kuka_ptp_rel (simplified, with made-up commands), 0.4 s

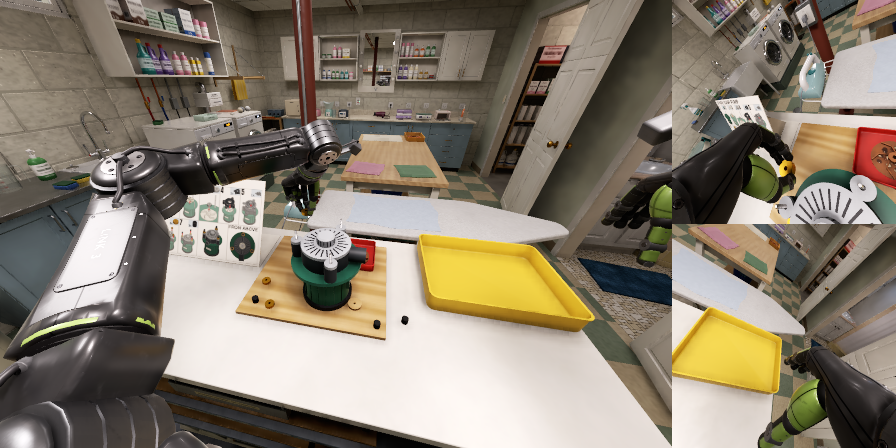R joints 119 43 -94 84 -96 81 -138, 578 -239 1209, -1 0 -100, 100 -4 -1, 96, tips 15 -12 123, 21 106 124, 4 106 125, -13 107 122, -28 104 102. L joints 116 49 -104 91 70 -103 98, 538 360 1124, 0 0 -100, -43 -90 0, 16, tips 14 -31 124, 24 -61 125, 6 -64 125, -10 -43 56, -22 -42 51. Torso joints 434. Base. Camera 103 42 1423, 74 39 -55, 47 -88 0

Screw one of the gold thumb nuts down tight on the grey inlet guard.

R: PTP_REL {A1 -0.01, A2 0.10, A3 -0.01, A4 0.23, A5 -0.05, A6 -0.02, A7 0.13}
L: PTP_REL {A1 2.24, A2 -22.96, A3 -14.15, A4 -27.10, A5 19.02, A6 -7.50, A7 24.03}
L: GRIP(1.1)
